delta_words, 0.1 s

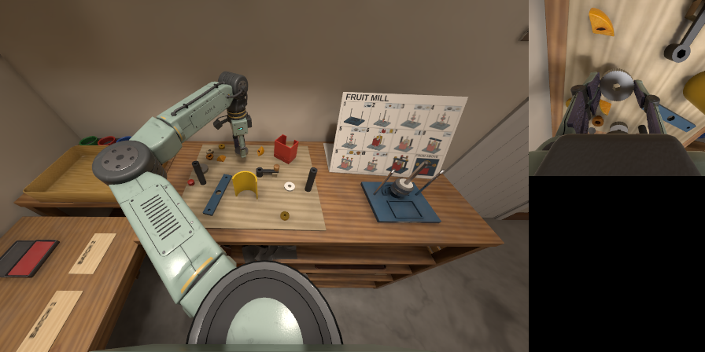R -94 464 559, 0 100 0, 30 0 -95, 54. Base. Head 0 49. Camera 1338, 0 75 66, 100 0 0

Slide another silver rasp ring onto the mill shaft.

R right 43 up 30 near 14 tipnear 1 cw 1 close 9 B500500500
